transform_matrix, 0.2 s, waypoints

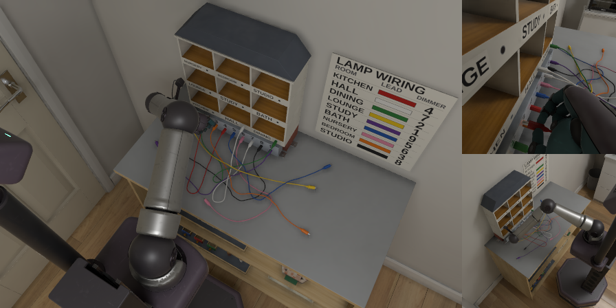R 624 233 71, 50 0 -87, 0 -100 0, 1, tips 18 35 106, 19 56 107, 7 45 63, -10 43 56, -22 42 51. Base. Camera -88 -370 1327, 43 30 -85, 51 -86 -5
matrix: 0.866 0.000 0.500 0.624 0.000 -1.000 0.000 0.233 0.500 0.000 -0.866 0.071; gripper: 0.001; thumb: 0.018 0.035 0.106; index: 0.019 0.056 0.107; middle: 0.007 0.045 0.063; ring: -0.010 0.043 0.056; little: -0.022 0.042 0.051
base: 0.000 0.000 0.000

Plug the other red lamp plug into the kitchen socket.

matrix: 0.865 -0.048 0.499 0.638 -0.041 -0.999 -0.025 0.233 0.499 0.001 -0.866 0.070; gripper: 0.000; thumb: 0.018 0.042 0.102; index: 0.020 0.048 0.103; little: -0.021 0.040 0.052
